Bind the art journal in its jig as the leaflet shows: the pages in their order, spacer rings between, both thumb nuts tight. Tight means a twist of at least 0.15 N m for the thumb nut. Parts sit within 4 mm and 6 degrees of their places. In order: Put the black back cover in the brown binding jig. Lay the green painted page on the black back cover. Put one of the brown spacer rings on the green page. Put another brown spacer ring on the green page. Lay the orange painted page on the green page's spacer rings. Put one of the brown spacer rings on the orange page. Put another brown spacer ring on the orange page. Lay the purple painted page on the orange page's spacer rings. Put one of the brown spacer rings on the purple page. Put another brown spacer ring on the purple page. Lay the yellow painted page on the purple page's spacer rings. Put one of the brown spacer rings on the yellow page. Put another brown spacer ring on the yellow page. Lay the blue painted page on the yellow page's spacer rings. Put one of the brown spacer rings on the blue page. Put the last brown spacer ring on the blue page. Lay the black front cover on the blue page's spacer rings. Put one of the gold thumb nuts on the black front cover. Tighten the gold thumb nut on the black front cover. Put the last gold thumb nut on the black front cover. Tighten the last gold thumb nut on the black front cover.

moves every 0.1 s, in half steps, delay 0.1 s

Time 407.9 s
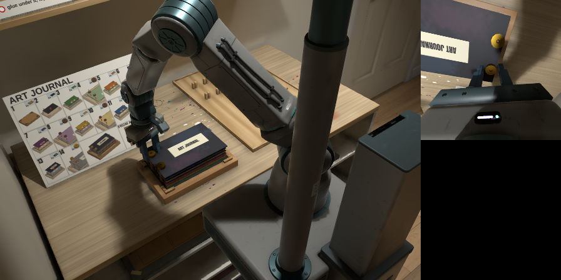C541 R445687459500600500438500421034e485564415

R500500502500394500500
R500500500500394500500
R500498500498394500500
R500498500498394500500e514494528
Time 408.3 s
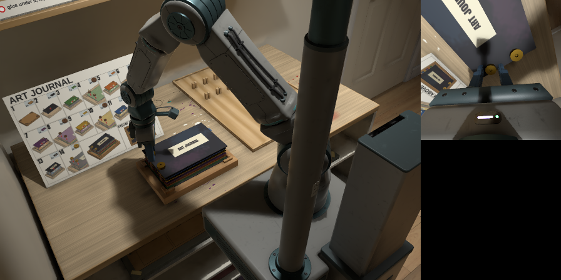C541 R445687459500600500512500401034e489562422

R500500502500394500500
R500500500500394500500
R500500500498394500500
R500498502498394502500
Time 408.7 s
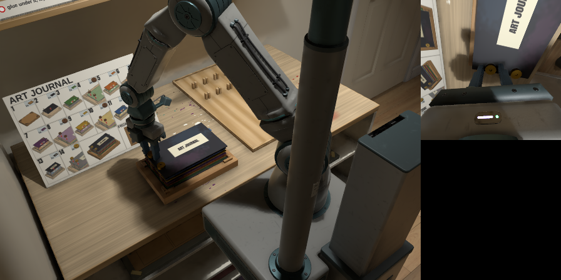C541 R445687459500600500584500446034e492561428

R500498500500394502500
R502500500500394500500e514500526
R500500500500394500500
R500500500498394500500
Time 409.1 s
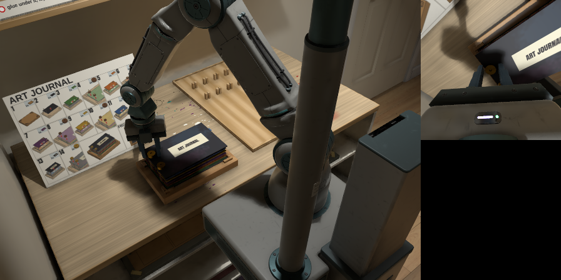C541 R445687459500600500598500522034e496561435

R500500500498400500500
R500500500500438500500
R500500500500484500467
R500500498500542500500e492498481
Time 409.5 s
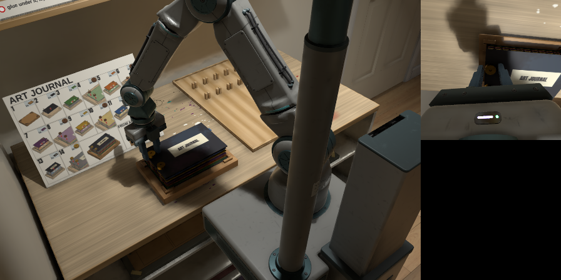C541 R445687460500600500571500570034e499561441

R500500500500588500500
R500500500500610500500
R500500500502614500500
R500500500502614500500
